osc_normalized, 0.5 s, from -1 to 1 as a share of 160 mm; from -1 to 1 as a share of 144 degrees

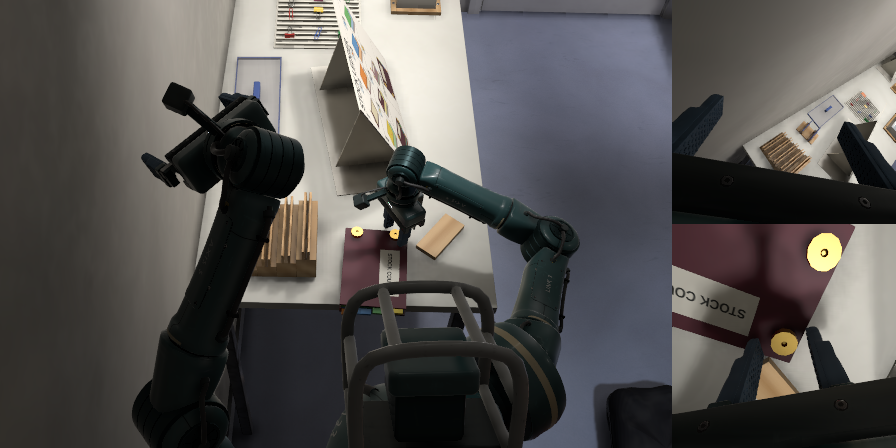R 475 -322 53, 1 1 -100, 100 -6 1, 42. L 411 91 651, 85 4 -52, 16 -97 17, 110. Base. Camera -208 305 1331, 48 -34 -81, -55 -83 1

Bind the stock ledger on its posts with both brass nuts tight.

[-0.253, -0.146, 0.424, 0.000, 0.000, 0.000, 0.23, 0.000, 0.000, 0.000, 0.000, 0.000, 0.000, -1.00, 0.000, 0.000, 0.000]
